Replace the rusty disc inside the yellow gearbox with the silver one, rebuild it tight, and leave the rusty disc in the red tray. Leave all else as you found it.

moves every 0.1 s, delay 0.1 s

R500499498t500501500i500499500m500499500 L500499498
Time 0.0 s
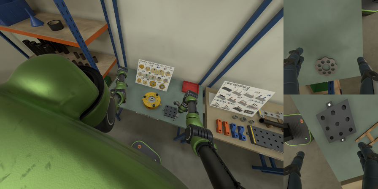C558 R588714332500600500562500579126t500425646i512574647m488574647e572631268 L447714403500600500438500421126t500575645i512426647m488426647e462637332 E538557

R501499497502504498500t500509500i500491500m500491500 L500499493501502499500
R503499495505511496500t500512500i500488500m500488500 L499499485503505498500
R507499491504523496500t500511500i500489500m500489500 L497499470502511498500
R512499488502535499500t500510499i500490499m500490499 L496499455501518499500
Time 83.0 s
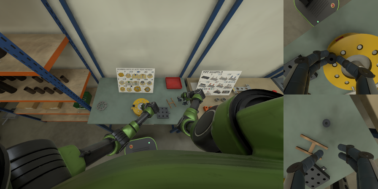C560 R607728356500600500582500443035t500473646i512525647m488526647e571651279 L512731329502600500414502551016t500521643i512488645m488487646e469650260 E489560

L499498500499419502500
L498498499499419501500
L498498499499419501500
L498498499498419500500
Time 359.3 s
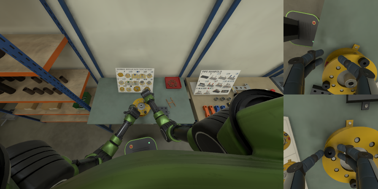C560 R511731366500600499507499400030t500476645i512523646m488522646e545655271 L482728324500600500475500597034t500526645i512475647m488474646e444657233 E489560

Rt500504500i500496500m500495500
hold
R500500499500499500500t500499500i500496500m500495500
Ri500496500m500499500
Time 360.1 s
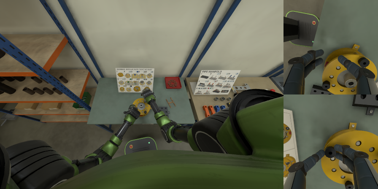C560 R511731366500600500516500401022t500477645i512517646m488517646e546655271 L482728324500600500475500597034t500526645i512475647m488474646e444657233 E489560

R500499499500537500500t500534481i500474487m500472486
R500499499500552500500
R500499499500564500500i500476488
R499499499501573499500t500532483m500473487
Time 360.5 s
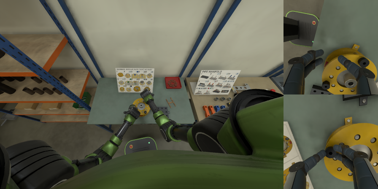C560 R511731365499600499477499403017t500481644i512514645m488515646e543654274 L482728323500600500475500597034t500526645i512475647m488474646e444657233 E489560

R499499499501578499500
R499499500501581498500
R500498500500581498500
R500498500500581498500
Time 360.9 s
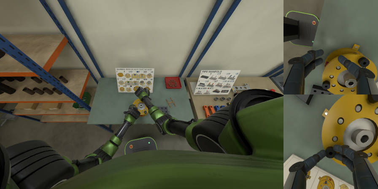C560 R511731366498600500411498454017t500481644i512514645m488514646e535649287 L482728324500600500475500597034t500526645i512475647m488474646e444657233 E489560

R500498500499581499500
R500498500499581499500
R500498500499581499500
R501498500499581499500
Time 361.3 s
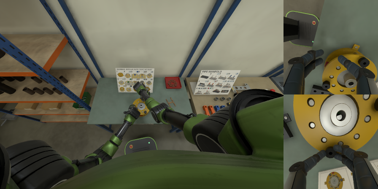C560 R511731366499600501405498530017t500481644i512514645m488514646e530642299 L482728324500600500475500597034t500526645i512475647m488474646e444657233 E489560

R501498500498581500500
R501498500498581500500
R501498500499581501500
R501498500499581501500
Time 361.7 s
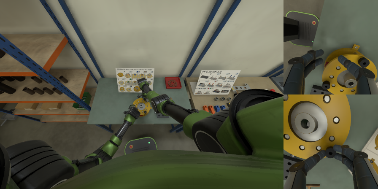C560 R511731366500600501474499597017t500481644i512514645m488514646e534635310 L482728324500600500475500597034t500526645i512475647m488474646e444657233 E489560

R501498500499581501500
R501499500499581501500
R501499499499582502500
R501499499500582502500
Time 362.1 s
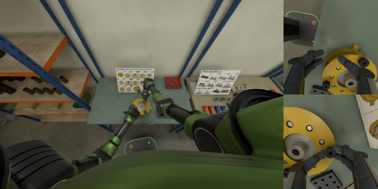C560 R511731366502600501559498581017t500481644i512514645m488514646e542643301 L482728324500600500475500597034t500526645i512475647m488474646e444657233 E489560

R501498499500582502500
R501499499500581502500
R501499499501581502500
R501499498501579501500
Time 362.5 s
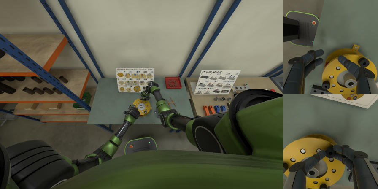C560 R511731366502600500599498515017t500481644i512514645m488514646e546650288 L482728324500600500475500597034t500526645i512475647m488474646e444657233 E489560

R501498498502574501500
R501498498502568501500t500529486i500478490m500475488
R500498499502553502500t500514495i500490496m500488496
R500498499502537501500t500499500i500501500m500501500
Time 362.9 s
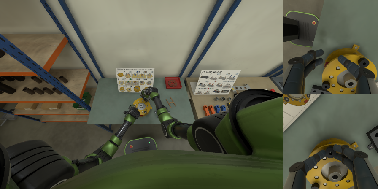C560 R512731366501600498572498430017t500480644i512514645m488514646e548655273 L482728323500600500475500597034t500526645i512475647m488474646e444657233 E489560

R500498499502521501500t500498500i500502500m500502500
R500499499t500498500i500503500m500503500
Rt500498500i500504500m500503500
Rt500495500i500508500m500508500
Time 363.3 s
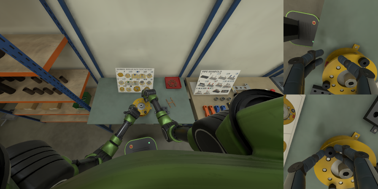C560 R511731366500600500552500415023t500477645i512517646m488517646e547655271 L482728324500600500475500597034t500526645i512475647m488474646e444657233 E489560

Rt500494501i500507501
Rt500496501i500506501m500506500
R500499499500494500500t500500501
R500498499500479500500
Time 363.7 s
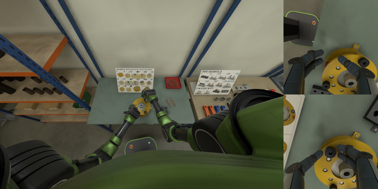C560 R511731366500600500552500415035t500472645i512524646m488524646e547655271 L482728324500600500475500597034t500526645i512475647m488474646e444657233 E489560

R501498499500462500500
R501497500500447500500i500501500
R500497500500435501500
R499496501500427501500
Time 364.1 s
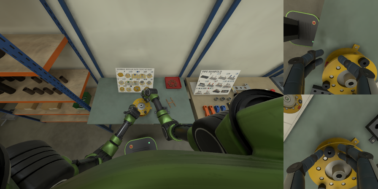C560 R512731365501600499577499436035t500473646i512525647m488525646e547654274 L482728324500600500475500597034t500526645i512475647m488474646e444657233 E489560

R499497501500422501500
R498497501500420502500
R499497501500419502500
R499497500499419501500
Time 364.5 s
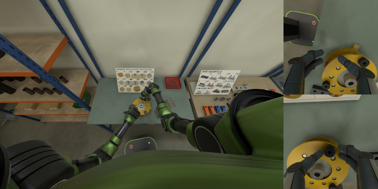C560 R512730366501600501597499525035t500473646i512525647m488525646e545649291 L482728324500600500475500597034t500526645i512475647m488474646e444657233 E489560

R499497499499419500500
R499498498498419499500
R499498498498420499500
R499498498498420499500
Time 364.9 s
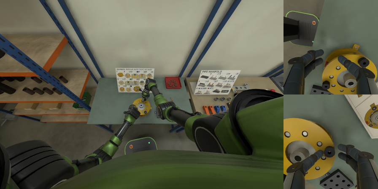C560 R511730366500600502540499591035t500473646i512525647m488525646e538639306 L482728323500600500475500597034t500526645i512475647m488474646e444657233 E489560

R500497497499419499500
R500497497500419498500
R501498497500419498500
R501498498500419498500
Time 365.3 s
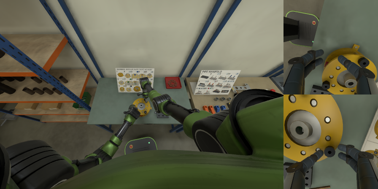C561 R511730366498600501454498589035t500473646i512525647m488525646e531636307 L482728323500600500475500597034t500526645i512475647m488474646e444657232 E489560

R501499498500419498500
R501499498501419498500
R501499498502419498500
R501499498502419498500
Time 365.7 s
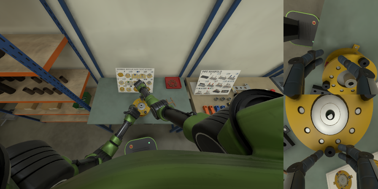C560 R511730366498600499402498520035t500473646i512525647m488525646e532644295 L482728323500600500475500597034t500526645i512475647m488474646e444657233 E489560

R502498499502419498500
R502499499502419499500
R502500499502419500500
R502501500503422500500
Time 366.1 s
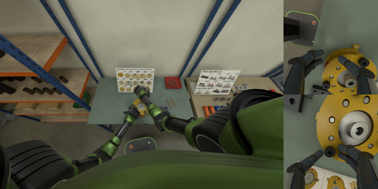C560 R511730365499600498423498436035t500473646i512525647m488525646e539652280 L482728324500600500475500597034t500526645i512475647m488474646e444657233 E489560

R501500501503427500500
R501500501504433501500t500503500i500497500m500498500
R501499502504448501500t500505500i500495500m500495500
R501499502503465501500t500505500i500495500
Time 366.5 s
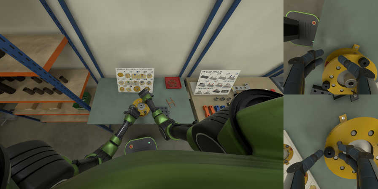C560 R511731365500600498493498400033t500474646i512524647m488524646e545655272 L482728324500600500475500597034t500526645i512475647m488474646e444657233 E489560

Rt500501500i500495500m500495500
R500499500501492500500t500499500i500495500m500495500
Ri500495500m500495500
Ri500495500m500495500
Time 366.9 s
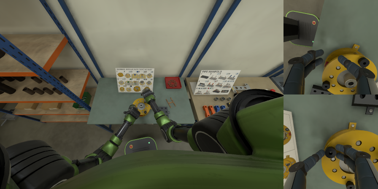C560 R511731366500600500515500401026t500477646i512519647m488519646e546655271 L482728324500600500475500597034t500526645i512475647m488474646e444657233 E489560

Ri500495500m500498500
Rt500503499i500498499
Rt500514495i500491496m500491496
Rt500526489i500482492m500481492
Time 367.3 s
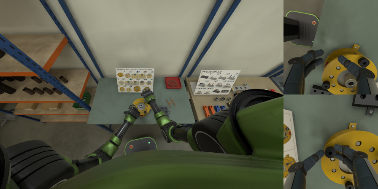C560 R511731366500600500516500401022t500477645i512516647m488517647e546655271 L482728324500600500475500597034t500526645i512475647m488474646e444657233 E489560

R500499499500506501500t500530485i500476489m500476489
R500499499500523500500
R500499498500539500500t500529485i500476488m500475488
R499499498500555500500t500531484i500475488m500474488
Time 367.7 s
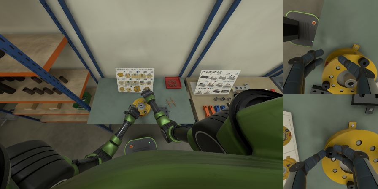C560 R511731366500600499504499400017t500481644i512514646m488515646e545655271 L482728324500600500475500597034t500526645i512475647m488474646e444657233 E489560

R499499499501566500500t500531483i500474487m500474487
R499499499501575499500i500475487
R499499500501579499500
R499499500501581498500
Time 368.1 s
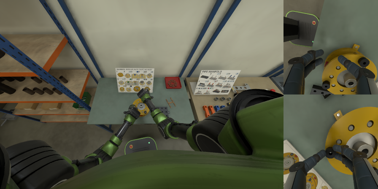C560 R511731365499600499446498416016t500481644i512513646m488515646e541653277 L482728324500600500475500597034t500526645i512475647m488474646e444657233 E489560

R499498500500581498500
R499498501500581498500
R500498501499581499500
R500498501499581499500
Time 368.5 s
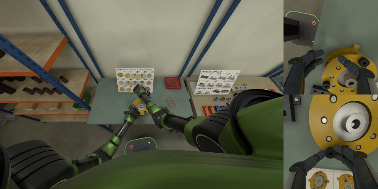C560 R511731366498600501400499490016t500481644i512513646m488515646e532646292 L482728324500600500475500597034t500526645i512475647m488474646e444657233 E489560

R501498501499581499500
R501498501499581499500
R501498501499581500500
R502498500499581500500
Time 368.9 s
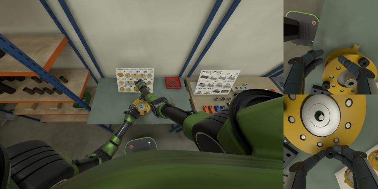C560 R511731366500600502430499571016t500481644i512513646m488515646e530637307 L482728324500600500475500597034t500526645i512475647m488474646e444657233 E489560

R502498500499581501500
R502498500499581501500
R502498500499581501500
R502499499499581502500
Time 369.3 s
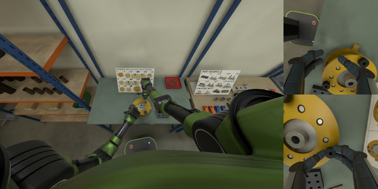C560 R511731366501600502512498599016t500481644i512513645m488515646e536637308 L482728324500600500475500597034t500526645i512475647m488474646e444657233 E489560

R502499499499581502500
R502498499500582502500
R502499498500582502500
R502499498500582502500
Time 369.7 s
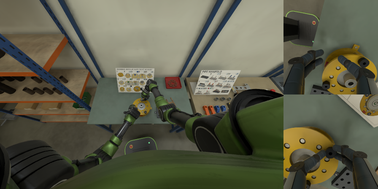C560 R511731366502600500590498543016t500480644i512513645m488515646e545648291 L482728323500600500475500597034t500526645i512475647m488474646e444657233 E489560

R501499498501581501500
R501498497501578501500
R500498497501572501500
R500498498502566502500t500526488i500480491m500479491
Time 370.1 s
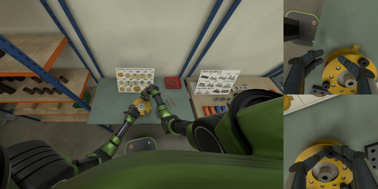C560 R512731366502600499590498457016t500480644i512513645m488514646e547654276 L482728323500600500475500597034t500526645i512475647m488474646e444657233 E489560

R500498498502550502500t500511496i500492497m500492497
R500498498502533501500t500499500i500501500m500501500
R500498498502518500500t500498500i500502500m500502500
R500499499t500498500i500503500m500503500
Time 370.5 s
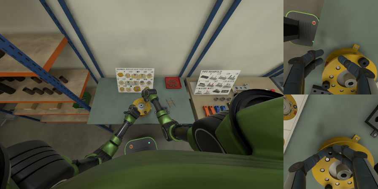C560 R511731366500600499558499419019t500479644i512514646m488515646e547655271 L482728323500600500475500597034t500526645i512475647m488474646e444657233 E489560

R500499499501503500500t500497500i500503500m500504500
Rt500495500i500509500m500508500
Rt500494500
Rt500498501
